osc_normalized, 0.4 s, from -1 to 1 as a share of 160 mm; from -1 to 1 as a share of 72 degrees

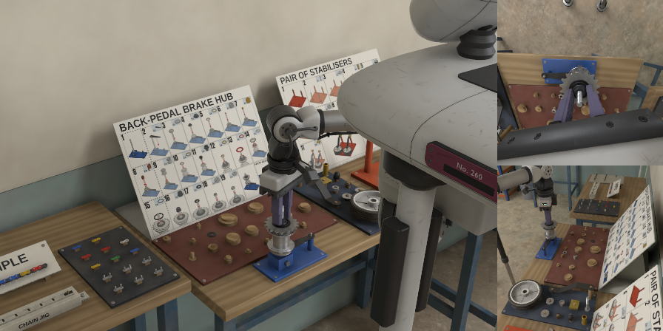R 605 11 132, 0 0 -100, -35 94 0, 24. Camera -442 791 948, 74 -49 -47, -55 -84 1

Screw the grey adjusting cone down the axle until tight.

[0.000, 0.000, 0.000, 0.000, 0.000, 0.000, 0.81]
